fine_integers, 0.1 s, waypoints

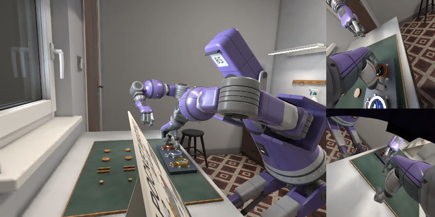R 542 -280 862, 0 0 -100, -34 94 1, 34, tips 15 13 110, 16 81 110, 7 43 74, -10 40 66. L 457 -85 810, 0 1 -100, -40 92 1, 28, tips 16 -17 107, 16 -76 107, 6 -44 67, -10 -41 60. Base. Camera 675 716 1114, -21 -96 -15, -98 21 3
54163,-27997,86205,5492,-30919,-78,3360,1508,1332,10989,1577,8075,11039,662,4308,7401,-1004,4020,6579,45716,-8480,80950,-6465,30718,123,2779,1592,-1718,10709,1613,-7625,10723,643,-4368,6735,-1020,-4120,5990,0,0,0

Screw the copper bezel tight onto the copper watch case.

54188,-28034,86129,5665,-30879,-109,3291,1515,1336,10990,1649,8076,10981,663,4309,7412,-1005,4019,6588,45757,-8514,80833,-3174,31223,93,1315,1589,-2056,10629,1600,-7373,10612,642,-4368,6722,-1018,-4123,5981,9,48,-4
